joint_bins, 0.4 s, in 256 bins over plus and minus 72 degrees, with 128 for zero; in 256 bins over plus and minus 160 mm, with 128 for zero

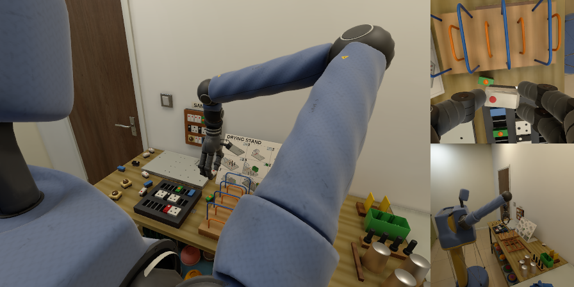R joints 122 17 -114 110 -67 25 11, 670 28 226, -2 -1 -100, -99 15 1, 38, tips 0 -32 176, 15 28 177, -15 29 178. Torso joints 691. Base. Camera -19 -268 738, 82 34 -45, 39 -92 2

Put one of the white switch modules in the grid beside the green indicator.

125 112 130 115 130 130 119 38 128 129 127 128 127 128 128 127 128 127 128 128 128
